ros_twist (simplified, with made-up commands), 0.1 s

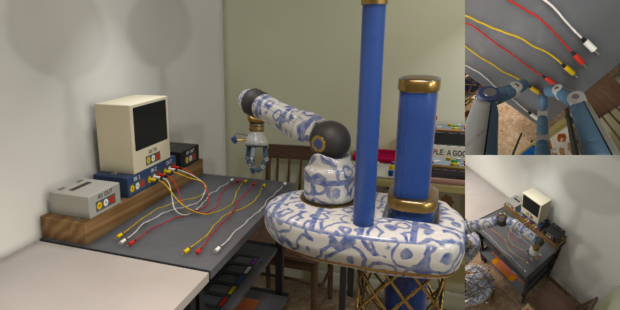R 442 -432 70, -2 17 -99, 12 -98 -17, 22, tips 0 -34 147, 10 5 146, -10 6 146. Base. Camera -211 1329 608, 38 -89 -25, -92 -39 -2

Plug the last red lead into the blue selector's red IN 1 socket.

twist: {linear: {x: 0.006, y: 0.023, z: -0.040}, angular: {x: 0.01, y: 0.00, z: 0.04}}
gripper: {position: 0.022}
thumb: {thumb_x: 0.000, thumb_y: 0.000, thumb_z: 0.000}
index: {index_x: 0.000, index_y: 0.000, index_z: 0.000}
middle: {middle_x: 0.000, middle_y: 0.000, middle_z: 0.000}
cmd_vel: {linear: {x: 0.000, y: 0.000}, angular: {z: 0.00}}
